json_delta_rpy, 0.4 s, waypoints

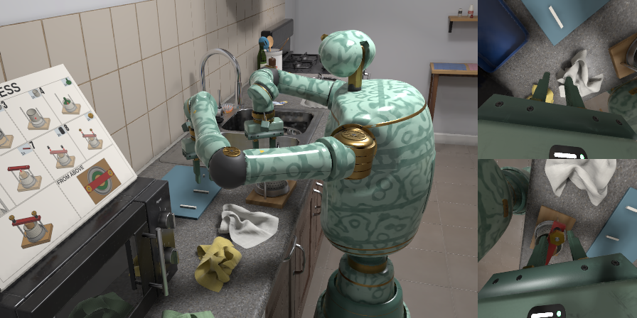R 332 18 166, -1 -1 -100, 88 47 -1, 38. L 476 176 160, 1 0 -100, -80 -60 -1, 30. Base. Camera 59 1314 726, 24 -89 -39, -97 -25 -4

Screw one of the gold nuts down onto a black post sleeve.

{"right": {"position": {"x": 0.4, "y": 0.1, "z": 0.5}, "grip": 0.28}, "left": {"position": {"x": 0.1, "y": 0.0, "z": 0.0}}, "base": {"forward": -0.2, "left": 0.0, "turn_left": 0.0}}
